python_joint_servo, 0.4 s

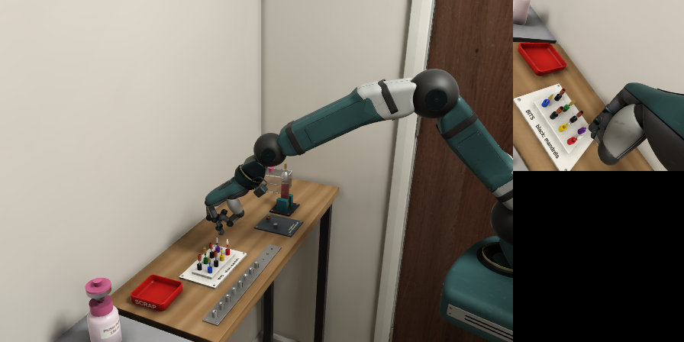R joints -32 33 86 24 0, 610 359 77, 0 0 -100, 85 53 0, 0, tips 22 44 80, 17 49 125, 6 43 74. Torso joints 475. Camera -141 1071 661, 62 -69 -39, -74 -67 0
arm.servo_j([-0.556, 0.569, 1.509, 0.417, -0.002])
arm.gripper.move(0.000)
arm.move_thumb(0.022, 0.044, 0.080)
arm.move_index(0.017, 0.049, 0.125)
arm.move_middle(0.006, 0.043, 0.074)
torso.move(0.475)

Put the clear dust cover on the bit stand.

arm.servo_j([-0.472, 0.446, 1.696, 0.350, -0.002])
arm.move_index(0.017, 0.048, 0.125)
arm.move_middle(0.006, 0.044, 0.074)
